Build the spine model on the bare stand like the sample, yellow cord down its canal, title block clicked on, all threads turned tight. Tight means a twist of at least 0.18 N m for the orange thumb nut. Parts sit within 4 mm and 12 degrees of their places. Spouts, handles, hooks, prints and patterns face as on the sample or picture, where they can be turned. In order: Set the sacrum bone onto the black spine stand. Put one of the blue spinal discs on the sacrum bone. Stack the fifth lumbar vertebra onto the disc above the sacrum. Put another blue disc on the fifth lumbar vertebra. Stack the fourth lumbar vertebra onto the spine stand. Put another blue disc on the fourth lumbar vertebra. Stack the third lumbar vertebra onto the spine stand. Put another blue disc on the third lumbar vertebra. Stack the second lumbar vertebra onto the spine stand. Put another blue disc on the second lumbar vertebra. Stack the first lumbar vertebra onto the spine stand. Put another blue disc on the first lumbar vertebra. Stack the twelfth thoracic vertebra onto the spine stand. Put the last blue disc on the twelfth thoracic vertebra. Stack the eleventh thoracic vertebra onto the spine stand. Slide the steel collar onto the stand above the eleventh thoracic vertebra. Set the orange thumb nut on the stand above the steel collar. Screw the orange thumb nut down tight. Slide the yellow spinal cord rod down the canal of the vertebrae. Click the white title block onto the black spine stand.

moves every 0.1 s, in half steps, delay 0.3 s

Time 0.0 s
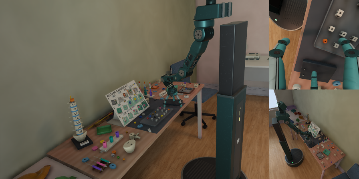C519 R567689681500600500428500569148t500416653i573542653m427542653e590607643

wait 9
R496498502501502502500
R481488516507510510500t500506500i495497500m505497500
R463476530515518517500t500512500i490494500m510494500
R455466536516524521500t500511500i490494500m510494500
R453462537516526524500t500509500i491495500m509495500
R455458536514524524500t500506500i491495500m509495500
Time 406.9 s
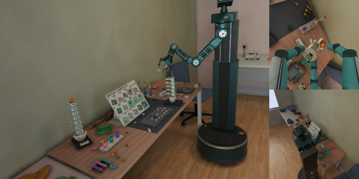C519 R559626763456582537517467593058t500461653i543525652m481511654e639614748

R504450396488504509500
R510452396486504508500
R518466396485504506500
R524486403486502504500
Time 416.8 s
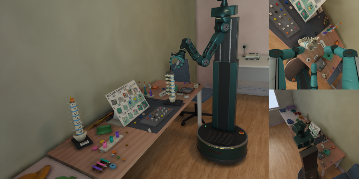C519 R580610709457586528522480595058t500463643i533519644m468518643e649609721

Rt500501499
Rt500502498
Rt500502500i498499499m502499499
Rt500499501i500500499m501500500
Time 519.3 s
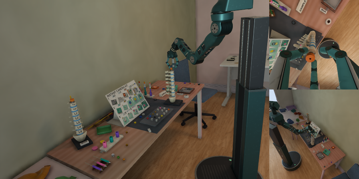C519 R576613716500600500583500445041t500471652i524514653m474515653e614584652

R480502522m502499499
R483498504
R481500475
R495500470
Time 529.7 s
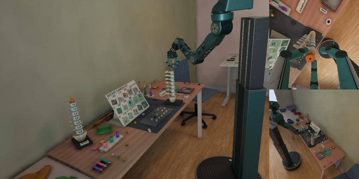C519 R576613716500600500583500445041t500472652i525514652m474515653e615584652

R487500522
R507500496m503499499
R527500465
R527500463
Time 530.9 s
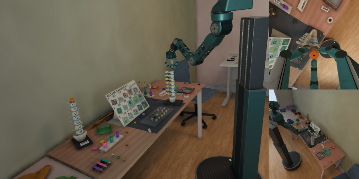C519 R574614713500600500583500445040t500471652i525514652m476514653e613586650

R485502505
R511502496
R524500487
R521498478i498499500
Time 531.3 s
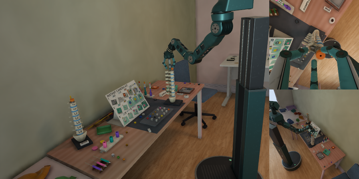C519 R568613714500600500583500445043t500471652i527516653m475514653e610583651

R515498471i497499500
R503500470
R490500473
R496502481i499499499
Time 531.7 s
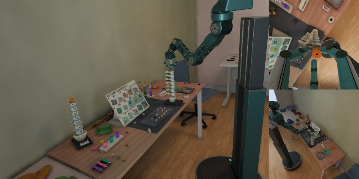C519 R572613712500600500583500445042t500471652i526515653m475514653e612586649

R521500489
R533500499
R518500512
R503500523i501500500
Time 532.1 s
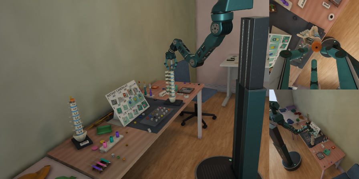C519 R572614707500600500583500445041t500471652i524514653m475514653e612589646

R501500531t500501500
R509500531
R519500525t500502500
R527500517
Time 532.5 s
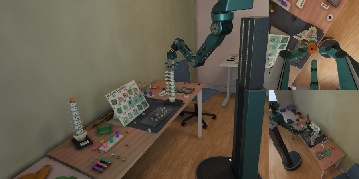C519 R575614709500600500584500445041t500470653i524514652m475514653e614589647

R529498507t500503499
R519498508t500504499
R498500526t500505499
R483500531t500504499
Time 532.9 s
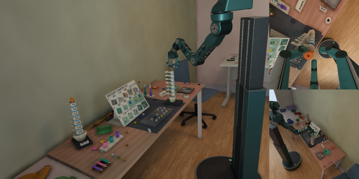C519 R579614714500600500583500445042t500469653i524514652m475514653e616587650

R479500512t500500499
R478500491t500498500
R473498483
R467498490m502499499
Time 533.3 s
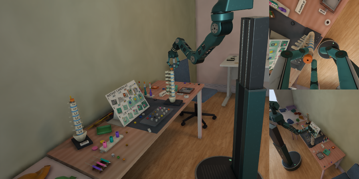C519 R579614718500600499583500445039t500474652i524514652m475515653e616584653

R467500502
R472502514m503498499
R480500522
R485500513m504498499
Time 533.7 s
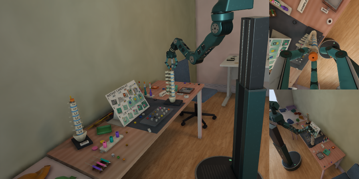C519 R575613716500600500583500445042t500472652i524514652m473515653e613584652

R481500485
R485500468m504497498
R502500474m501500500
R520500486m499501500
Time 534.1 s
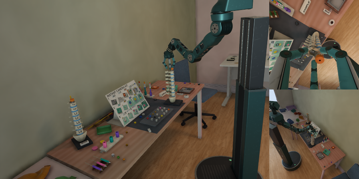C519 R570614718500600500583500445042t500472652i524514652m474515653e611581653

R526500486m498501501
R521500478
R513500472
R503500470i498499500
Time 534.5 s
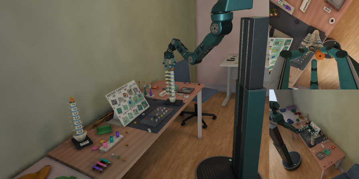C519 R570614714500600500583500445041t500472652i526515652m476514652e611584651

R492500473
R492500492
R507500524
R519500541
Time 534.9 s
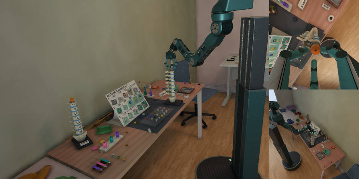C519 R572613708500600500583500445041t500472652i526515653m475514652e613588647

R513500532
R506500512
hold
hold
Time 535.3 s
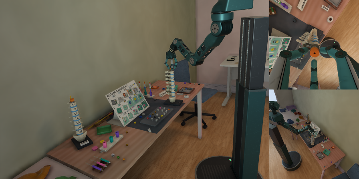C519 R574614712500600500583500445040t500472652i525514653m475514652e613586649

hold
R508500473
R517502453
R511502470
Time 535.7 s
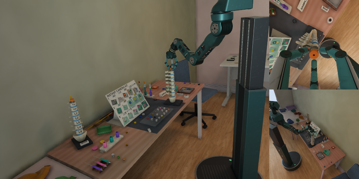C519 R574613713500600500583500445040t500472652i524514653m475514652e613586650

R500500500
R499500522t500504499
R505500530
R516500530t500503499
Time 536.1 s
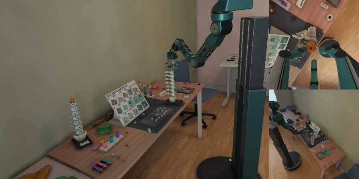C519 R575614707499600500583501445042t500469653i524514653m475514652e615590646

R523500524
R530500511
R528498504t500504499
R510498517
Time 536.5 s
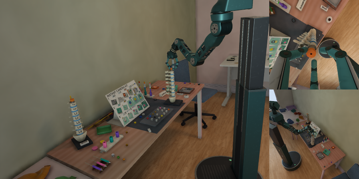C519 R576614712500600500584500445041t500470653i524514653m475514652e615587649

R490498533
R479498522t500501500
R478502497t500498501
R476502486
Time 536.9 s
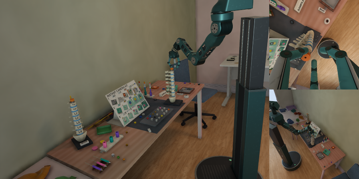C519 R580614716500600500583500445039t500473652i524514653m475514652e617586650

R472500489
R468498497m502499500
R472498508m503498499
R477500519
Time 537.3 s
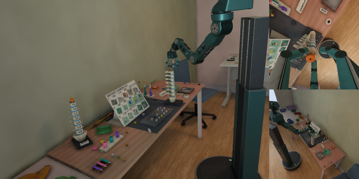C519 R576614716500600500583500445041t500472653i524514653m474515653e614584652

R483502521m504498499
R482500496m504498499
R482500471
R495500470
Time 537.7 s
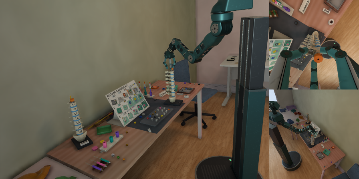C519 R570614718500600500583500445042t500472653i524514653m473516653e611582653

R512500482m499500500
R524500485i500500499
R525500479i499499499
R516500475
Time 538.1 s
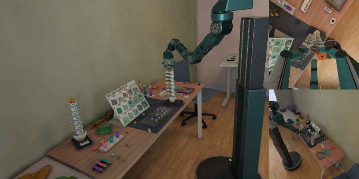C519 R568614715500600501583501445040t500472653i525515653m477513652e610583651

R507500471
R494500472
R491500475
R511500486i498499500
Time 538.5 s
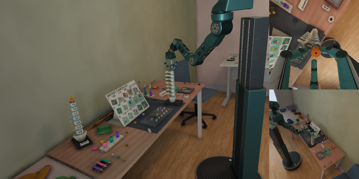C519 R572614711499600500583500445041t500472653i526515652m476514652e612586648

R534500496
R527500508
R506500518
R500500527
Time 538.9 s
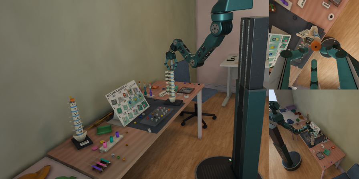C519 R573614706500600500583500445040t500472653i525514652m476514652e613589646

R505500532t500501499
R515500530
R524500522t500502499
R530498511
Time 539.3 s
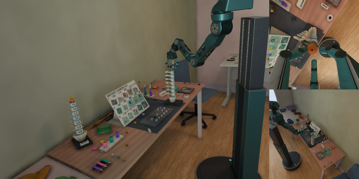C519 R575614709500600500584500445041t500470653i524514652m476514652e614588647

R524498502t500503499
R491500496t500504499
R456500494
R456500494t500504499
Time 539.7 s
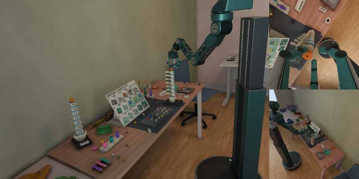C519 R580614714500600500583500445041t500469653i524514652m476514652e616587650

hold
Rt500499500
R500498500t500498501
R503498503
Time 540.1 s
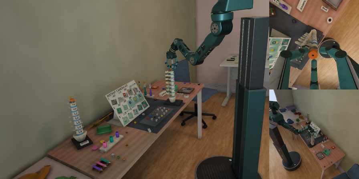C519 R574614713500600500583500445039t500473652i524514652m476514652e614586650

R517500523
R528502537
R519500523
R498498500
